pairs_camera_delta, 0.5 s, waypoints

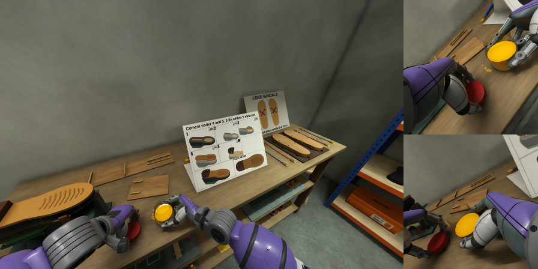R -135 289 490, -88 46 9, -18 -51 84, 59, tips 15 11 125, 23 89 129, 6 83 125, -10 41 58. L -239 320 452, 1 85 53, 8 53 -85, 49, tips 15 -13 124, 24 -78 125, 5 -77 125, -10 -42 56. Base. Camera 534, 0 -85 -52

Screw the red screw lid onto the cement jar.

R: position x=+0 y=+0 z=+0 rotation rx=+0.0 ry=+0.0 rz=-0.1 grip=-14 thumb thumb_x=+4 thumb_y=+46 thumb_z=-15 index index_x=-1 index_y=-13 index_z=+0 middle middle_x=-1 middle_y=-25 middle_z=-8 ring ring_x=+0 ring_y=+1 ring_z=-2 | L: position x=+19 y=-90 z=-45 rotation rx=-0.4 ry=-0.7 rz=+0.1 grip=-15 thumb thumb_x=+4 thumb_y=-47 thumb_z=-16 index index_x=-3 index_y=+27 index_z=-7 middle middle_x=+0 middle_y=+23 middle_z=-8 ring ring_x=+0 ring_y=+0 ring_z=+0 | base forward=+0 left=+0 turn_left=+0.0
